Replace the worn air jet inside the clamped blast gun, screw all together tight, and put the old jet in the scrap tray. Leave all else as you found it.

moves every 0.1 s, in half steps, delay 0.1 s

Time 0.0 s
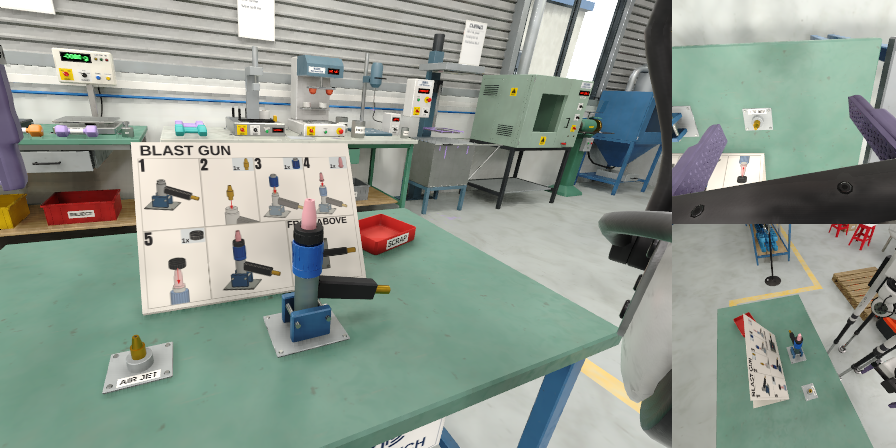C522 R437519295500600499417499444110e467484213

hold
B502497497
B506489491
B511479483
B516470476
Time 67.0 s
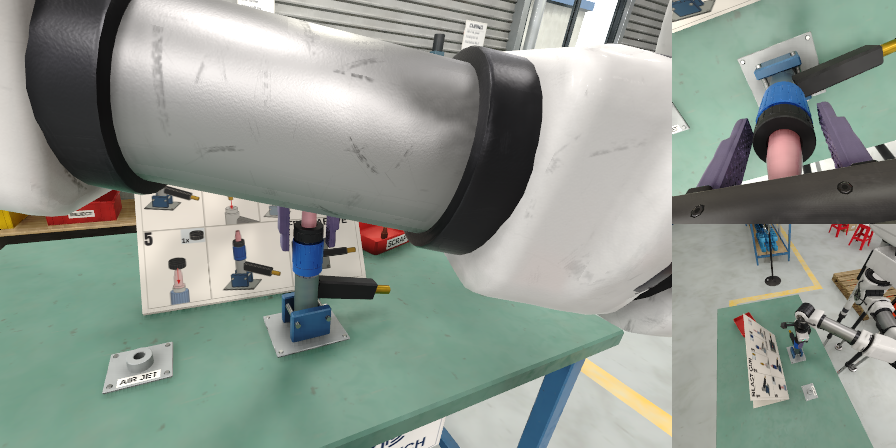C522 R494556363500600500592500539058e461498279

R500500500499380497500
R500500500500386500500
R500500500500426500500
R502500501500468500500
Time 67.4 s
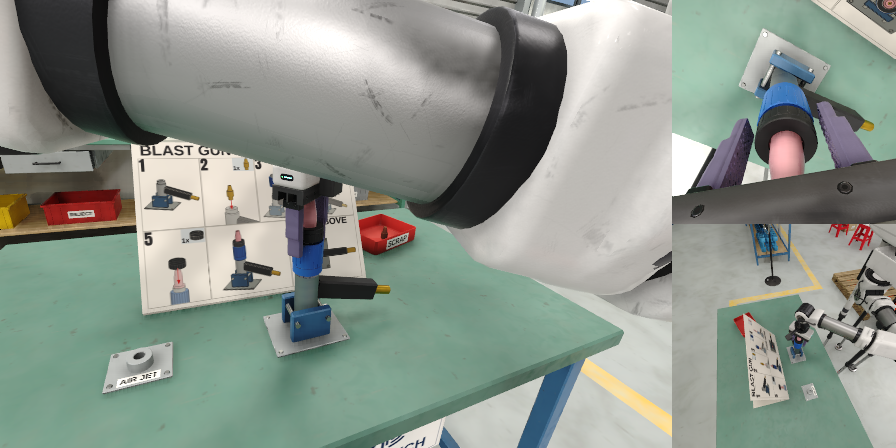C522 R494556363500600500536500593058e462493279

R500500500
R500500500500500500460
R500500500500502500460
R500500500500502500460
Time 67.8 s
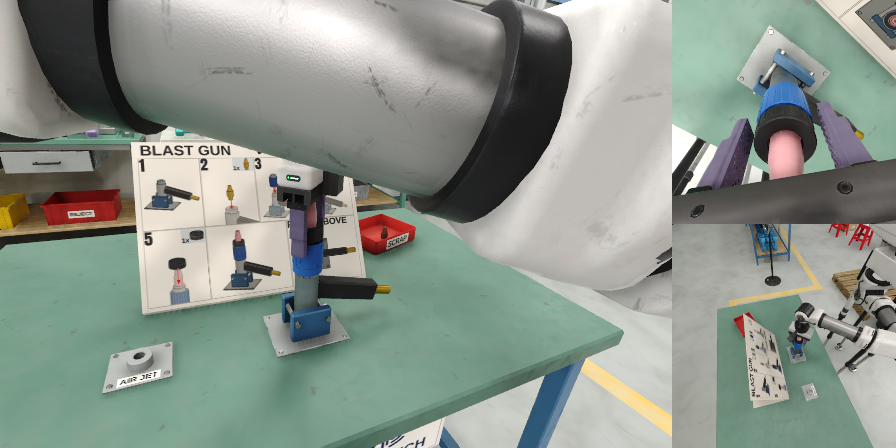C522 R494556363500600500530500595058e462491279

hold
R500500500500500500460
R499500497500500500490
R499500497500508500490
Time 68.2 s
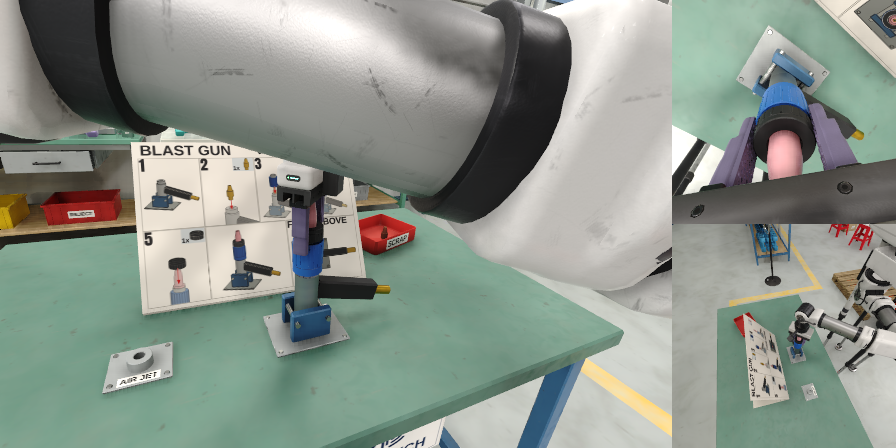C522 R494556363500600500531500595045e462492279

R501500498500546500490
R501500498500588500500
R501500498499614502500e494530504
R499500497499622502500
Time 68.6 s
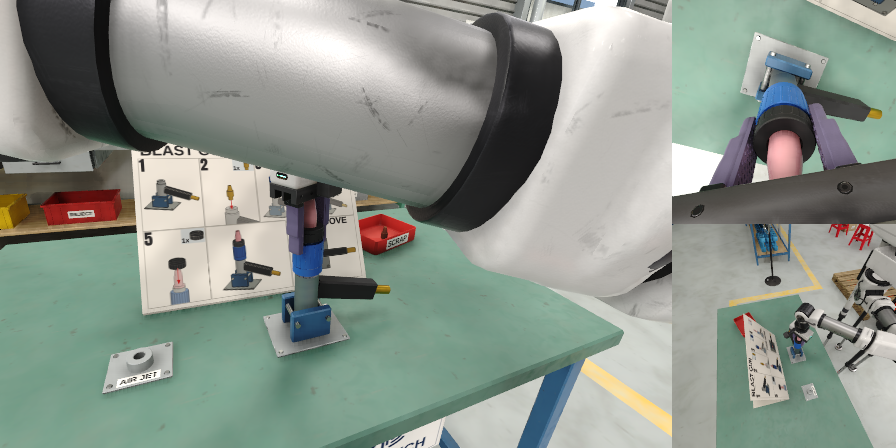C522 R494556363500600500565500576045e462493279

R499500497500622500500
R499500497500622500500
R499500497502622501500
R499500497502622501500
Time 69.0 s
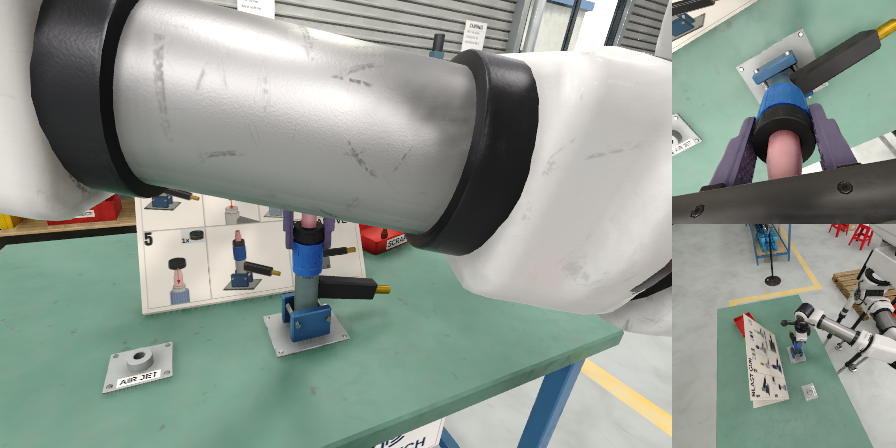C522 R494556363500600500600500503045e461499279

R499500497501622503500
R500500500499622502500e497522505
R500500500499622502500
R500500500499622502500
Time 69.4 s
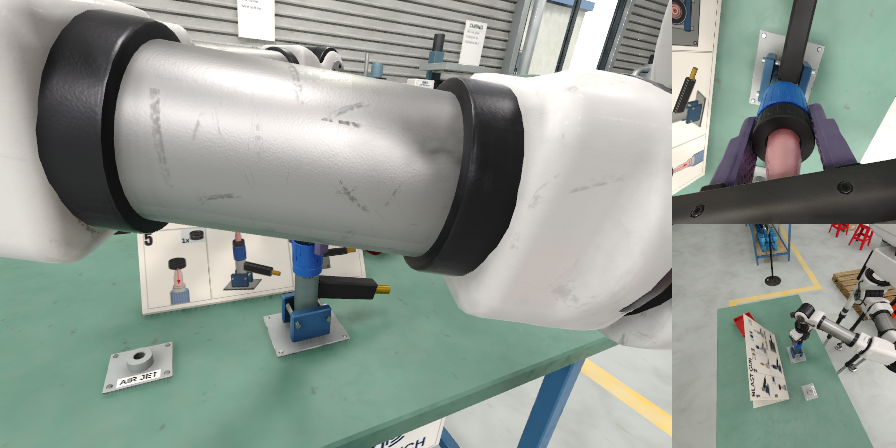C522 R494556363500600500569500428044e460503279

R501500498502622501500
R501500498502620501500
R501500498502620501500
R501500498502620501500
